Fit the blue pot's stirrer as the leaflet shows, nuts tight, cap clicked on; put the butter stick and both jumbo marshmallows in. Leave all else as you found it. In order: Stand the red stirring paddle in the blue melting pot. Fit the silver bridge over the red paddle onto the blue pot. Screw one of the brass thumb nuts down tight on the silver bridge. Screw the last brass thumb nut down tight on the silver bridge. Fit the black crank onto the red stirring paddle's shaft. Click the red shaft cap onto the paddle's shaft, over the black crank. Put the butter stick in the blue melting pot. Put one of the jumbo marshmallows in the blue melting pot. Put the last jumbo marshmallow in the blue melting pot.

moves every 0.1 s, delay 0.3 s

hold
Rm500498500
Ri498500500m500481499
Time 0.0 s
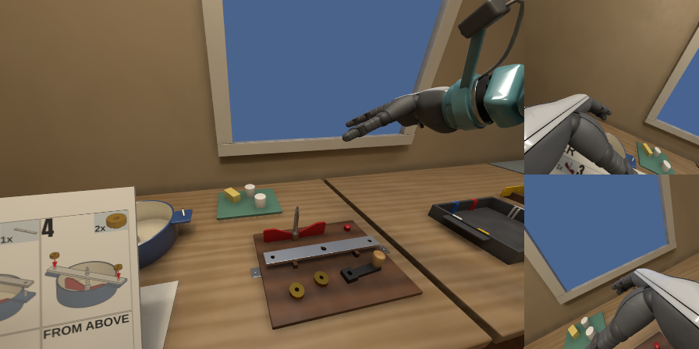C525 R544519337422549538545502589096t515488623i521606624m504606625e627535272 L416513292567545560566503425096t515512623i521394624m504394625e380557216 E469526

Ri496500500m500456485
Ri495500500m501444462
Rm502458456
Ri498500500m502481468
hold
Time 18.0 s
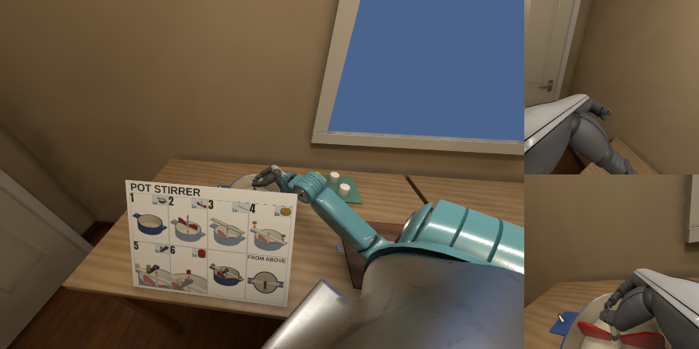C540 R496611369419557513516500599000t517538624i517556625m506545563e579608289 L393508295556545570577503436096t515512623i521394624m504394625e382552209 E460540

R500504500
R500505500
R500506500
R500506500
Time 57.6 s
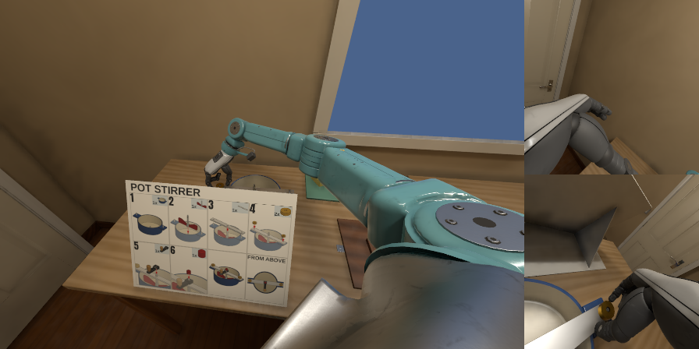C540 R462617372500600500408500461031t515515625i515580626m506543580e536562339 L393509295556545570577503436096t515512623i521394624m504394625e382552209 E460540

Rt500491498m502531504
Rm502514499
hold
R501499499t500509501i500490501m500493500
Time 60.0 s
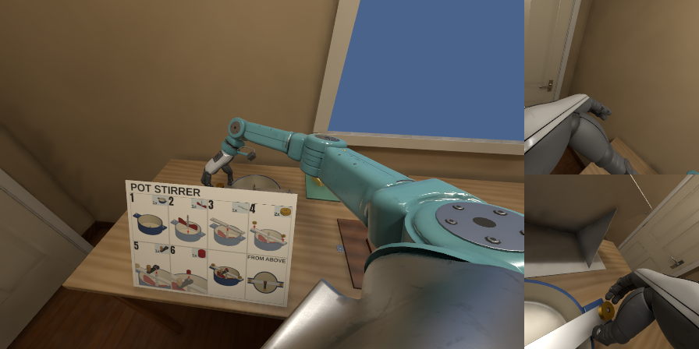C540 R462617372500600500408500461045t515513625i524572625m506576626e537562339 L393509295556545570577503436096t515512623i521394624m504394625e382552209 E460540

Rt500505500i500495500m500494500
Rt500505500i500499500m500494500
Rt500506500m500494500
Rt500506500i500501500m500497500
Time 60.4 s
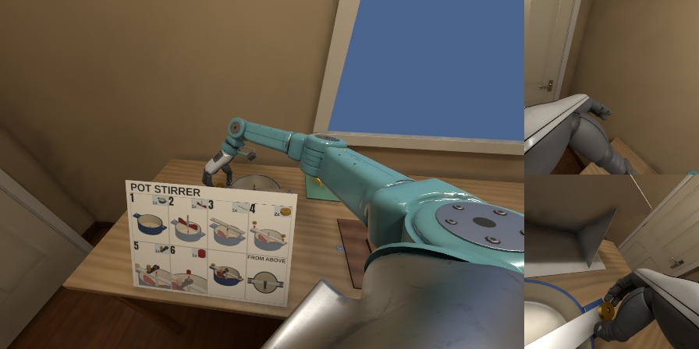C540 R462617372500600500408500461034t516519625i524567626m506569626e537562339 L393509295556545570577503436096t515512623i521394624m504394625e382552209 E460540

R501500500t499506500m500500499
Rt499506500
Rt500504499i500497499m500496498
Rt501514496i499491498m500489497
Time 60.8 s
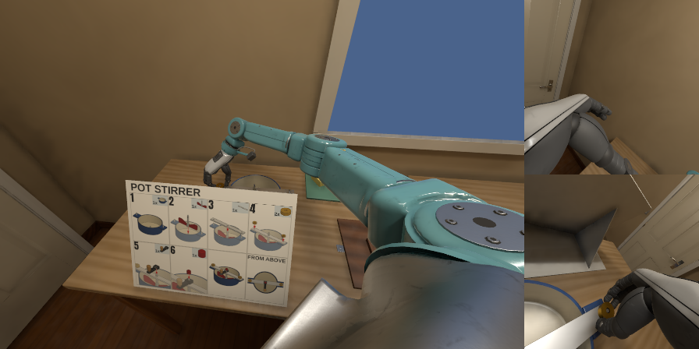C540 R462617372500600500408500461026t516525625i524567626m506566626e537562339 L393509295556545570577503436096t515512623i521394624m504394625e382552209 E460540

Rt502521492i498487496m500485495
Rt502521493i498489497
Rt502521493
R500500500500507500500
R500500501500522499500t503524491i498488496m499485494
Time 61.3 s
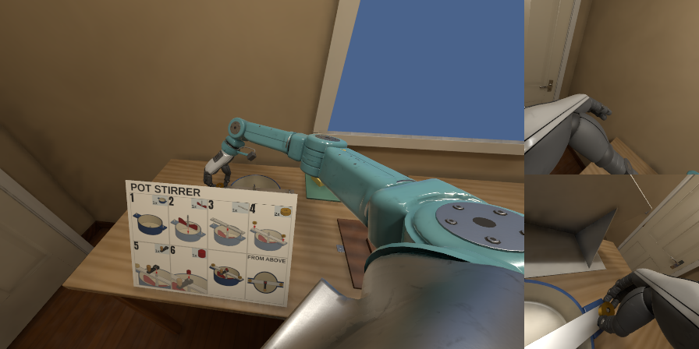C540 R462617372500600500408500461021t515529624i524564625m507565626e537562339 L393509295556545570577503436096t515512623i521394624m504394625e382552209 E460540

R501500501500534499500t502521493i499490497m499487495
R501500500500538500500t502523493i498489497m499486495
R501500500500539501500t503525491i498488496m499485494
R501500500500539501500t504528489i497486495m499484493
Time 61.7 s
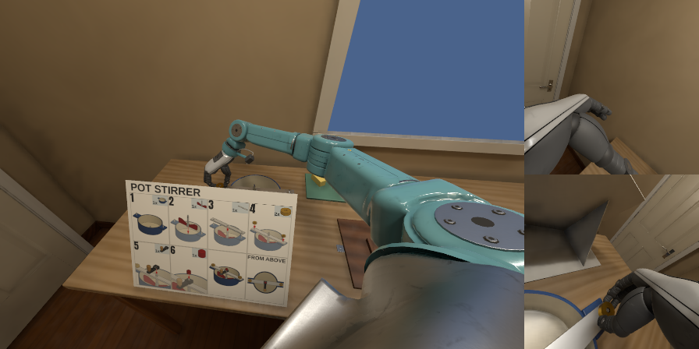C540 R462617372501600500401501486020t515529624i524564625m506565625e545562340 L393509295556545570577503436096t515512623i521394624m504394625e382552209 E460540

R501499500500532501500t504529488i497485495m499483492
R500499500500517500500e503494501
R500499500500506500500m500483493
Rt504526491i497487496m500485494
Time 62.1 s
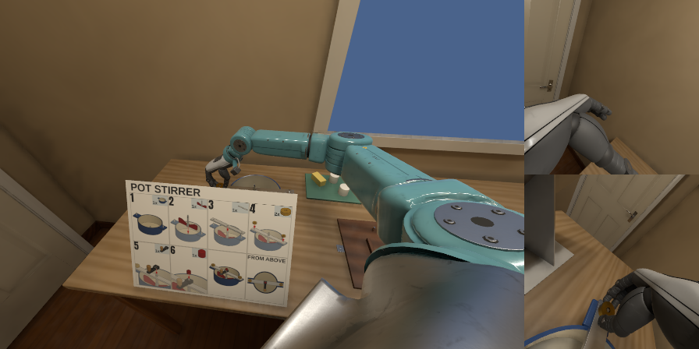C540 R462617372500600500407500537019t515530624i524564625m505565625e553561340 L393509295556545570577503436096t515512623i521394624m504394625e382552209 E460540

Rt504529489i497485495m500484493
hold
hold
hold
